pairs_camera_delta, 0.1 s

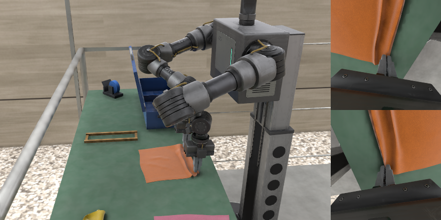R 93 158 1506, -5 92 39, -98 3 -20, 3. L 126 236 1333, -5 91 42, 98 -3 20, 2. Base. Camera 786, 0 -91 -41

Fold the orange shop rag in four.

R: position x=+1 y=-13 z=-5 rotation rx=-0.6 ry=-1.4 rz=+3.2 grip=-3 | L: position x=+1 y=-12 z=-7 rotation rx=-0.1 ry=-1.4 rz=+3.1 grip=-2 | base forward=+0 left=+0 turn_left=+0.0
